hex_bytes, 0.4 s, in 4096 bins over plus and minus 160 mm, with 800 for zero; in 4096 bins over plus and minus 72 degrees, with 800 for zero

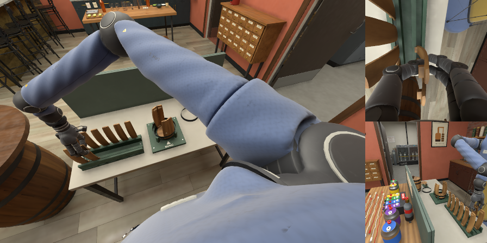R -555 699 343, 6 98 -16, 31 -17 -93, 3, tips 0 -13 176, 15 12 178, -15 13 177. Base. Camera 890, 0 79 62, 100 0 0

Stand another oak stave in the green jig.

8058276D07F17FC7FFFFF800800800800800800800800800800800800
